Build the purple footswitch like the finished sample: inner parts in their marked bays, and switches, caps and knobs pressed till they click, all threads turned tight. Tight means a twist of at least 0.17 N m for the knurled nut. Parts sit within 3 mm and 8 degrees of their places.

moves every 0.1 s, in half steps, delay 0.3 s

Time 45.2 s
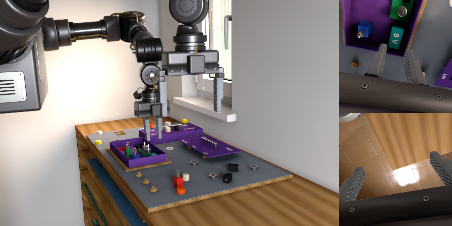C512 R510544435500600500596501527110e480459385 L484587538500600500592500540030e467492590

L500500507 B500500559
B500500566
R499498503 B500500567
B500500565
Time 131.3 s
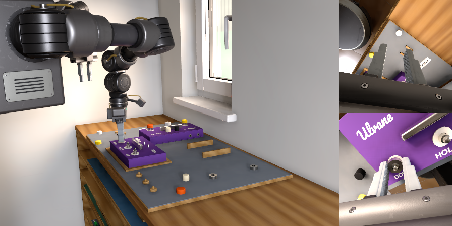C512 R453596569500600500498500400024e490502529 L408546639500600500569500572030e349461645

R500502500500610500500e500504500
R500502500500610500500e500504500
R500502500500610500500e498492501
R500502500500610500500
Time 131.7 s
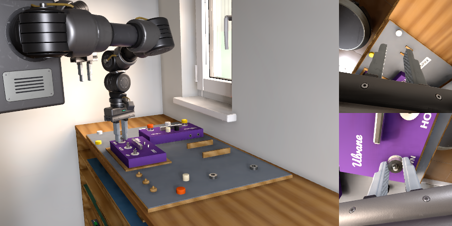C512 R453596569501600500428501431024e490503529 L407546639500600500569500572030e349461645

R500502500500602500500e502512499
R500502500500566500500
R500502500500528500500
hold
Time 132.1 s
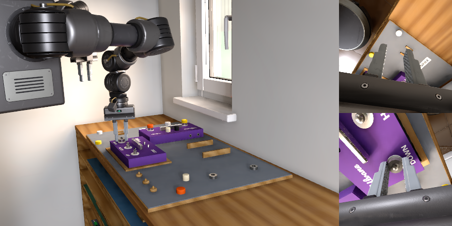C512 R453596569501600500400501501024e490503529 L407546639500600500569500572030e349461645

hold
R500502500500452500510
R500502500500406500505
R500502500500382500500e494470506 Le501500502
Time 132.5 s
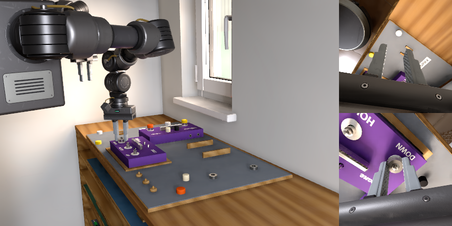C512 R453596569500600500402500522024e490504529 L408546639500600500569500572030e349462645

R500498500500380500500
R499496498500380500500
R499498498501382502500e490470506
R502498499500380500500
